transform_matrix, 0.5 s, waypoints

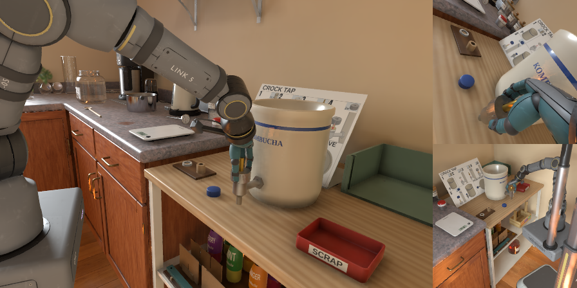R 529 19 953, 0 -2 -100, 72 69 -1, 38, tips 13 13 104, 20 64 105, 5 65 105. Base. Camera 257 -520 1203, 35 89 -28, 93 -35 3
matrix: -0.693 0.721 0.001 0.529 0.721 0.693 -0.016 0.019 -0.012 -0.010 -1.000 0.953; gripper: 0.038; thumb: 0.013 0.013 0.104; index: 0.020 0.064 0.105; middle: 0.005 0.065 0.105
base: 0.000 0.000 0.000

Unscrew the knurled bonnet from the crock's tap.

matrix: -0.922 -0.388 0.009 0.530 -0.388 0.922 -0.003 0.018 -0.007 -0.007 -1.000 0.953; gripper: 0.023; thumb: 0.013 0.041 0.097; index: 0.019 0.050 0.102; middle: 0.005 0.049 0.100
